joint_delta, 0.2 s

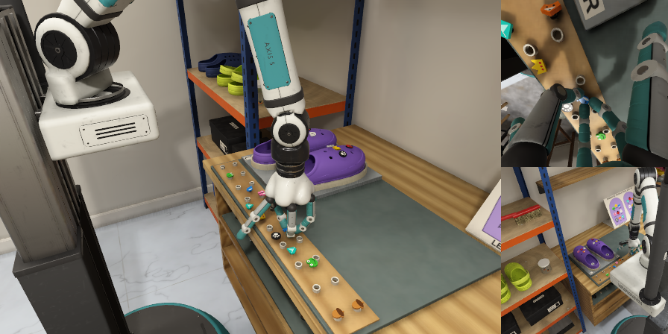R joints 35 44 122 0 14 44, 396 -235 32, 0 0 -100, 20 -98 0, 14, tips 0 -15 146, 110 -36 132, 9 12 146, -9 12 146, -109 -36 132. Torso joints 823. Base. Camera 84 -767 541, 34 80 -49, 91 -41 -5

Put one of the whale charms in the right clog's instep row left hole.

R501496501500502498486t500505499i497501503m497497499r503496499l506502505 B500500500
